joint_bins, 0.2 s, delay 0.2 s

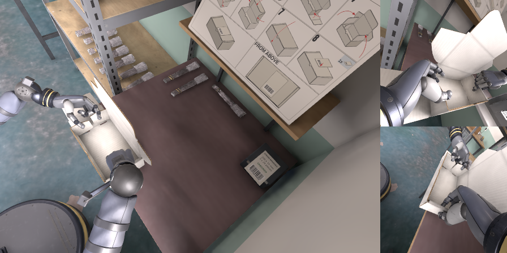R joints 60 28 -54 78 82 -79 -46, 580 -99 836, 2 -8 -100, 10 99 -7, 4, tips 14 34 124, 16 60 123, 7 44 65, -10 42 58, -22 41 53. L joints 15 14 0 94 71 -58 28, 583 122 854, 5 -96 -29, -100 -7 6, 29, tips 15 -17 124, 15 -78 126, 6 -43 75, -10 -41 66, -21 -39 60. Torso joints 618. Base. Camera 582 -327 1528, 37 30 -88, 79 -61 13

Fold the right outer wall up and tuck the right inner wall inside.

128 127 128 127 128 128 127 0 127 128 128 128 125 126 128 129 127 128 128 128 128 128 127 128 128 129 128 129 128 126 87 128 128 128 128 128 128 128 128 128 128 128 128 128 128 128 128 128 128 128
